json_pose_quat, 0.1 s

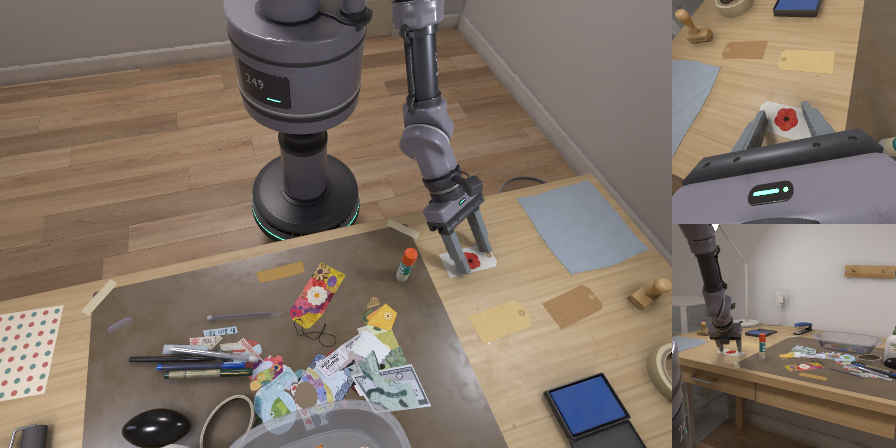R 318 606 18, 21 65 -73, 95 -31 0, 60. Camera 777 525 668, -50 -25 -83, -49 87 4
{"arm": {"position": [0.318, 0.606, 0.018], "rotation": [0.218, -0.751, -0.547, -0.298], "gripper": 0.060}}

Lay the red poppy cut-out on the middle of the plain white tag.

{"arm": {"position": [0.316, 0.601, 0.033]}}
